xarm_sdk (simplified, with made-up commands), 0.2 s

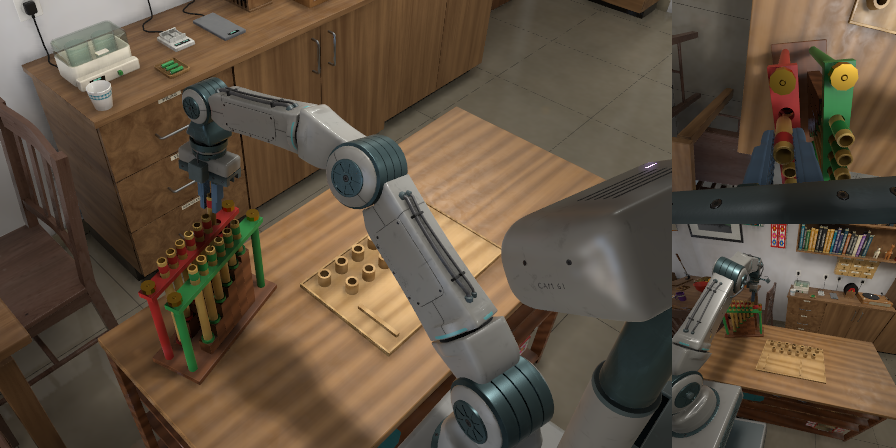R 723 -12 272, 0 14 -99, -97 -25 -3, 17. Base. Camera -96 516 1119, 49 -53 -69, -74 -68 0
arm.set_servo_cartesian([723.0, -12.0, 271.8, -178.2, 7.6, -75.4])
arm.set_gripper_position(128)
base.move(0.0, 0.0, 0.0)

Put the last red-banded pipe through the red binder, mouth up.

arm.set_servo_cartesian([721.8, -9.1, 272.7, -178.2, 7.6, -75.4])
arm.set_gripper_position(82)
